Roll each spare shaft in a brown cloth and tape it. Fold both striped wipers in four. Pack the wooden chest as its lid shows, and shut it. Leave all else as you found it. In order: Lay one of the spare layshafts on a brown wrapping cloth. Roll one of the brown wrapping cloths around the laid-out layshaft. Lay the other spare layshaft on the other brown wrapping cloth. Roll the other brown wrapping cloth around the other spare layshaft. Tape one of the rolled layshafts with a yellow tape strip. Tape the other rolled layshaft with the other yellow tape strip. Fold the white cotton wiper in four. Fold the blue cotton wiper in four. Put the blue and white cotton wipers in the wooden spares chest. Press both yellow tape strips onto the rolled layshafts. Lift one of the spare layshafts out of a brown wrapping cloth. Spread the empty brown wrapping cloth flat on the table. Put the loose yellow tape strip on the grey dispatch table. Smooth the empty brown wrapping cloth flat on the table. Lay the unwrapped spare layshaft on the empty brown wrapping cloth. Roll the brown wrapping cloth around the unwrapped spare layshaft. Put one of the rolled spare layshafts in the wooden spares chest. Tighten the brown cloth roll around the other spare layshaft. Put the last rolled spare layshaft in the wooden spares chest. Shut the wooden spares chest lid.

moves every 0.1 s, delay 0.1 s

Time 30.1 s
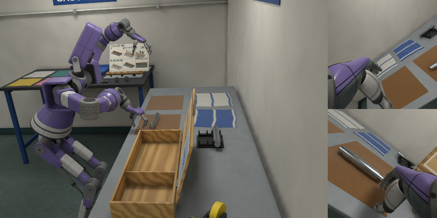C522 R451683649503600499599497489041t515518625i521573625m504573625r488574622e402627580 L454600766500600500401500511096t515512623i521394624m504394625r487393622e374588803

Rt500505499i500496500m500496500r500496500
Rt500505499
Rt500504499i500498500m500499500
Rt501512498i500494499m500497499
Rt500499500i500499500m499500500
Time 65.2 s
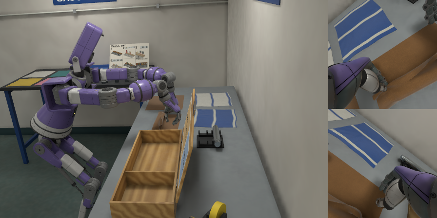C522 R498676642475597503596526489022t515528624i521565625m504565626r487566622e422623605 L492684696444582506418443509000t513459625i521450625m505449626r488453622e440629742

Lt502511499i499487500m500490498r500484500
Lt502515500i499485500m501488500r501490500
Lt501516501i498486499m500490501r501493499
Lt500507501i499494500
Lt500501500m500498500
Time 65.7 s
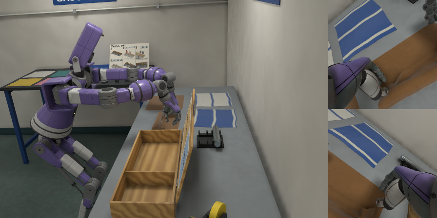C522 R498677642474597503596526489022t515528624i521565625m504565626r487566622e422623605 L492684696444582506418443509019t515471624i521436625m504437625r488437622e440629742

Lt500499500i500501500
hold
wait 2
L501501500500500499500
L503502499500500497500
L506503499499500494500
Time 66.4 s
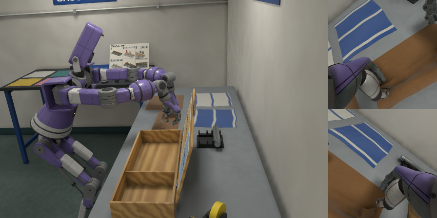C522 R498677642474597503596526490022t515528624i521565625m504565626r487566622e422623605 L493684696444583506418444509022t515472624i521434625m504435625r488434621e440629742

L509503499499500492500
L512502499499500491500
L513500498498500490500
L513499498498500490500
L513498498498500490500
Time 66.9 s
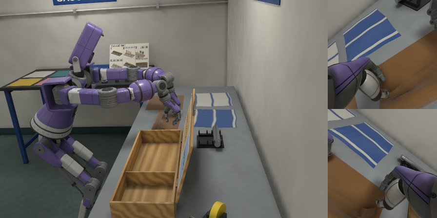C522 R498677642474597503596526490022t515528624i521565625m504565626r487566622e422623605 L499685695457590505410457510022t515472624i521434625m504435625r488434621e440629744

L513497498498500490500
L512496499498500489500
L509492502499499490500e500493510
L506488503499500492500
L504486505499500494500
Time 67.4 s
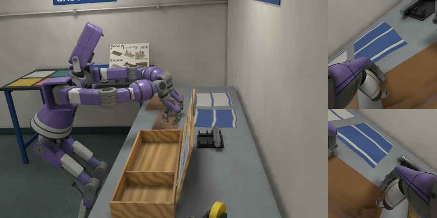C522 R498677642474597503596526490022t515528624i521565625m504565626r487566622e422623605 L505682695474596503404474510022t515472624i521434625m504435625r488434621e440628748

L503487505499500495500
L502487505499500496500
L501489504499500497500
L501491504500500498500
L501494503500500499500
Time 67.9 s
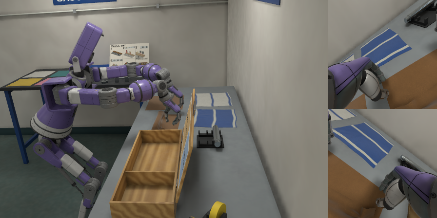C522 R498676642474597503596526490022t515528624i521565625m504565626r487566622e422623605 L506676698482598502402482510022t515472624i521434625m504435625r488434621e439625754

L500497501500500499500
hold
L500500500
hold
hold
Lt514495500i501489502m500495502r499499500
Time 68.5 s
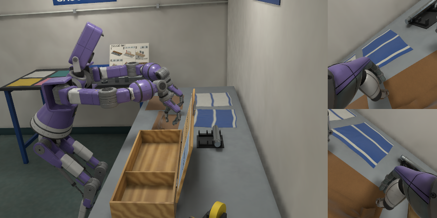C522 R498677642474597503596526489022t515528624i521565625m504565626r487566622e422623605 L506675698483598502402483510022t515472624i521434625m504435625r488434621e438625755

Lt539476492i503460497m499481505r499487503
Lt549457477i504442487m499448500r497457500
Lt536444461i505438472m500424480r496441490
Lt504443455i503465480m501440478r496437473
Lt494465470i502484487
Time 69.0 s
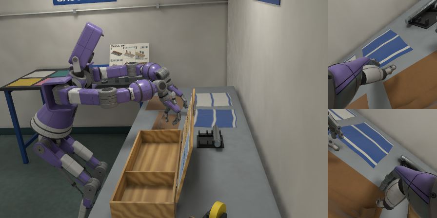C522 R498677642474597503596526490022t515528624i521565625m504565626r487566622e422623605 L506675698483598502402483510037t570415588i526364605m504360614r483374614e438625755

Lt487482486i501492492m501490491
Lt492495499m500492492
R500499500 L499500500m500494494
R499498498 L496500499500500498500t497499501
R498497497 L491500497499500496500t499499499
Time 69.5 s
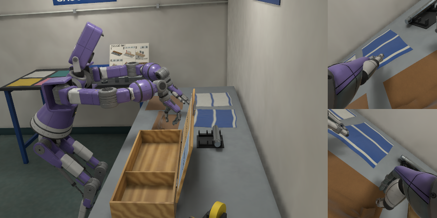C522 R498676642474597503596526490022t515528624i521565625m504565626r487566622e422623605 L506675698483599502402483510030t556397575i527357597m505347602r482356598e438625755

R498497494500500499500 L485500495499500493500
R497496493 L480500494499501492500t501500499
R496494490499500498500 L476500492498501490500t500500499
R496493490499500498500 L473500490498501488500t499500500e495499516
R496494488500500498500 L471501488498501487500t499500500e495500515
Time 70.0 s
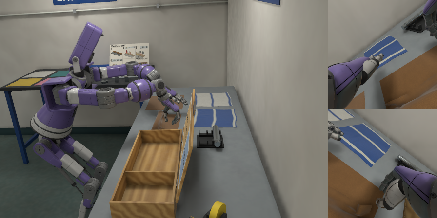C522 R497674638477597502597523489022t515528624i521565625m504565626r487566622e419622600 L496675694501600500401501511029t555396574i527357597m505347602r482356598e436625764

R495495489500500498500 L471500487497501487500e497502509
R495495488499500498500 L472501488497501487500t501500500
R495494488499500498500 L472501487498501487500
R495494488500500498500 L473505486498501487500
R495495488500500498500 L474508485498501487500
